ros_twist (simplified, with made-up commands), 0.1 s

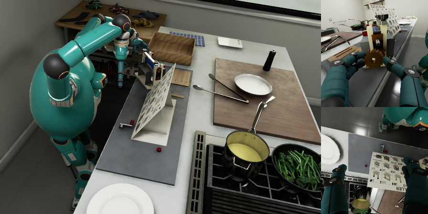R 277 -265 405, 0 0 -100, 0 100 0, 126, tips 0 -75 146, 12 74 147, -12 74 147. L 415 471 128, 37 -90 -22, -93 -34 -17, 36, tips 0 26 145, 12 -27 146, -12 -27 146. Base. Camera 303 -1328 1078, 12 77 -62, 99 -8 10

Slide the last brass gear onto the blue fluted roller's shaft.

right_twist: {linear: {x: 0.000, y: 0.000, z: 0.000}, angular: {x: 0.00, y: 0.00, z: 0.00}}
right_gripper: {position: 0.126}
right_thumb: {thumb_x: 0.000, thumb_y: 0.000, thumb_z: 0.000}
right_index: {index_x: 0.000, index_y: 0.000, index_z: 0.000}
right_middle: {middle_x: 0.000, middle_y: 0.000, middle_z: 0.000}
left_twist: {linear: {x: -0.039, y: -0.001, z: 0.029}, angular: {x: -0.69, y: 0.22, z: 0.12}}
left_gripper: {position: 0.021}
left_thumb: {thumb_x: 0.000, thumb_y: 0.000, thumb_z: 0.000}
left_index: {index_x: 0.000, index_y: 0.000, index_z: 0.000}
left_middle: {middle_x: 0.000, middle_y: 0.000, middle_z: 0.000}
cmd_vel: {linear: {x: 0.000, y: 0.000}, angular: {z: 0.00}}
